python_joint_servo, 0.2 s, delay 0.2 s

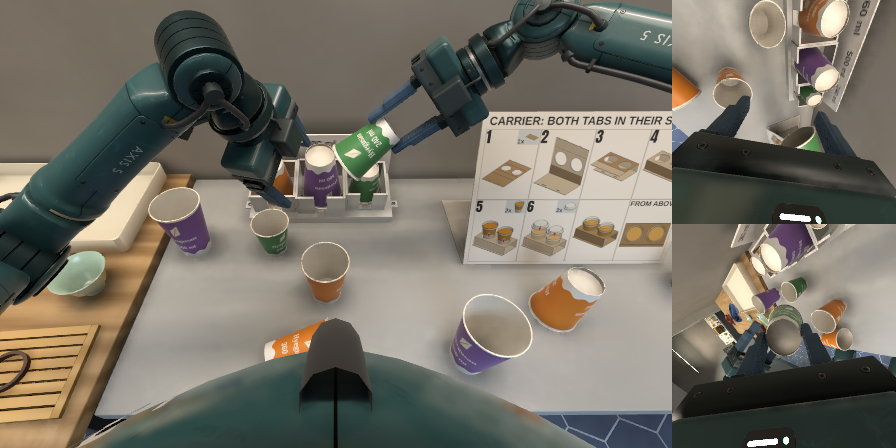R joints 98 45 -94 91 -49 57 49, 514 -77 299, 4 74 -67, -23 -65 -73, 47. L joints 61 26 -48 115 -124 102 138, 474 65 258, 40 -25 -88, 85 -26 46, 90. Torso joints 388. Base. Head 0 49. Camera 107 0 553, 66 0 -75, 0 -100 0
right.servo_j([1.703, 0.778, -1.647, 1.582, -0.855, 0.993, 0.861])
right.gripper.move(0.047)
left.servo_j([1.062, 0.459, -0.844, 2.010, -2.168, 1.781, 2.403])
left.gripper.move(0.090)
torso.move(0.388)
base.move(0.000, 0.000, 0.000)
head.move(-0.001, 0.849)

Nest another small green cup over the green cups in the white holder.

right.servo_j([1.732, 0.655, -1.674, 1.447, -0.984, 1.098, 0.662])
right.gripper.move(0.046)
left.servo_j([1.074, 0.493, -0.960, 1.897, -2.168, 1.759, 2.105])
head.move(-0.002, 0.848)
